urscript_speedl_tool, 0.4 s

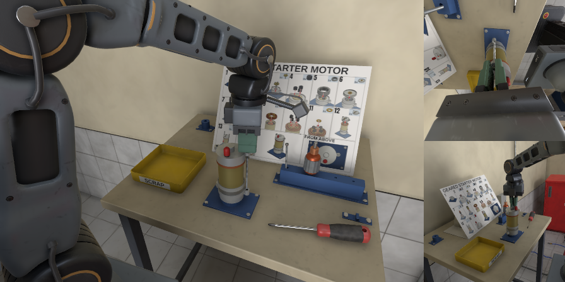R 61 298 476, 0 100 0, -18 0 -98, 8. Base. Camera 471, -3 51 86, 100 6 0

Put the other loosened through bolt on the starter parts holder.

speedl(in_tool([0.000, 0.000, -0.147, 0.00, 0.00, 0.00]), a=5)
rq_move(255)
set_base([0.000, 0.000, 0.000])
